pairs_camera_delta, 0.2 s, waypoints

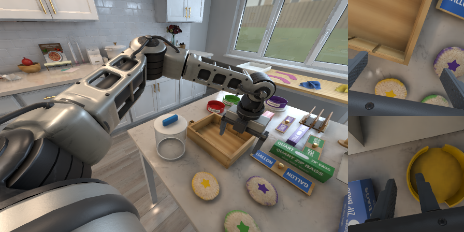R 659 276 290, 32 60 74, 63 45 -63, 30. L 227 87 463, 5 77 63, 69 43 -59, 110. Base. Head 43 36. Camera 1363, 0 -81 -58

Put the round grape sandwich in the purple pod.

R: position x=+0 y=+0 z=-1 rotation rx=+0.0 ry=-0.3 rz=-0.4 | L: position x=+30 y=+31 z=-27 rotation rx=-1.3 ry=+4.9 rz=+4.7 | base forward=+0 left=+0 turn_left=+0.1
